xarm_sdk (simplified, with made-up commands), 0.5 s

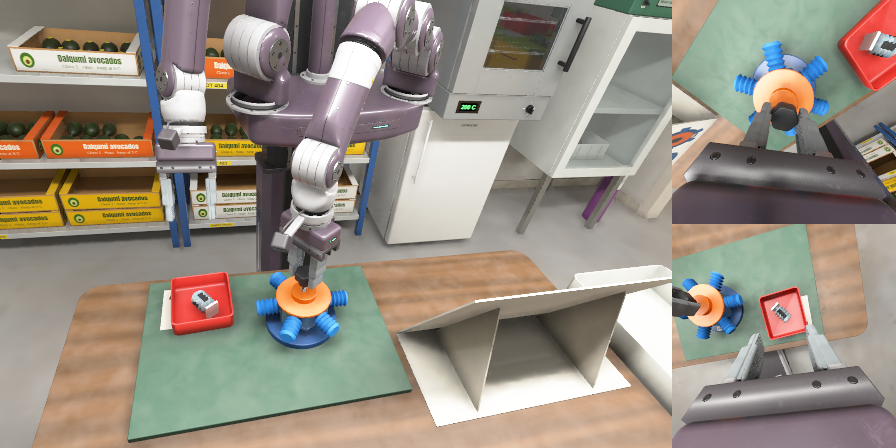R 252 -368 207, 40 -8 -91, -22 -98 -1, 60. L 396 -201 138, 1 -1 -100, -89 -45 0, 36. Base. Camera 876 -432 656, -69 40 -60, 42 90 12
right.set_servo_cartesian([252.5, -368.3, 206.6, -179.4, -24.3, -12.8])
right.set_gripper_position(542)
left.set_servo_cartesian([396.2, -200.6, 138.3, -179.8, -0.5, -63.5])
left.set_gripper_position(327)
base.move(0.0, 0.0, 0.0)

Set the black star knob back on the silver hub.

right.set_servo_cartesian([252.5, -368.2, 206.7, -179.4, -24.3, -12.8])
left.set_servo_cartesian([396.6, -200.0, 127.3, -179.9, -0.5, -63.5])
left.set_gripper_position(3)
base.move(-0.1, -0.1, 0.0)
